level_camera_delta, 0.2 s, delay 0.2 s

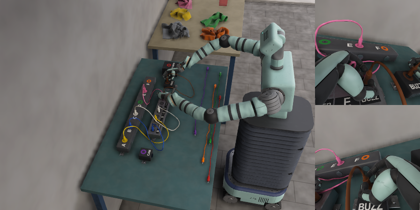R -6 1359 1668, -40 45 -80, -88 6 47, 3, tips 14 27 90, 15 48 92, 6 38 52. L -24 1364 1540, 18 52 83, 98 -10 -15, 12, tips 14 -22 90, 14 -56 92, 5 -36 62. Base. Camera 2275, -4 69 72, 100 5 0

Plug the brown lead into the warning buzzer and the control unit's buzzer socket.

R501506500500500500497t502514493i503485491m500499501 L500500500500500500501t500500500i500500500m499500501 B500500500
